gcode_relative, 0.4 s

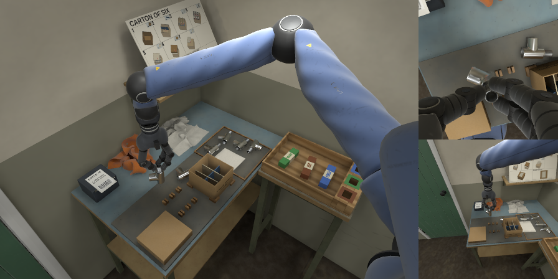R 845 -84 213, 0 0 -100, -9 -100 0, 6, tips 0 -15 176, 15 9 177, -15 18 178. Base. Camera 147 194 988, 60 -45 -67, -60 -80 0

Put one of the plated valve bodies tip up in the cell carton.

G91 G1 X-21.0 Y-82.8 Z14.0 A-0.1 B0.2 C-24.7 S0.0
M100 (thumb) 0.0 -2.4 1.1
M100 (index) 0.0 2.0 0.8
M100 (middle) 0.0 1.0 0.0
